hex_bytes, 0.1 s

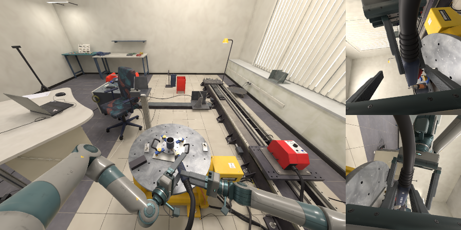R 52 589 294, -93 11 35, -8 -99 10, 34. L 49 574 347, 54 14 83, -6 99 -13, 128. Base. Head 0 35. Camera 751, 0 58 81, 100 0 0

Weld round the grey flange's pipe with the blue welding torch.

7F17F180C800800800D0D7F980E80A800800800008800800800800800
